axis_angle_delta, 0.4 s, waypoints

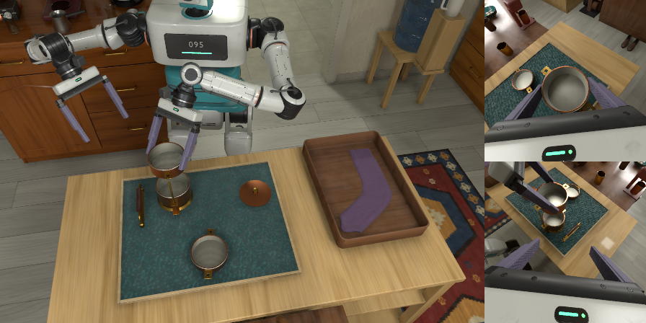R 428 -250 261, 37 44 -82, 76 -65 0, 128. L 506 -58 213, 56 -29 -78, -46 -89 0, 110. Base. Camera 1241 199 1086, -64 -3 -77, -5 100 0

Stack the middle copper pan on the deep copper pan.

right position: 0.0 0.0 0.0; rotation: 0.44 -0.88 0.18 0.1
left position: 0.0 0.0 -3.7; rotation: -0.72 0.22 -0.66 0.1; gripper: 10.0
base: 0.0 0.0 0.0
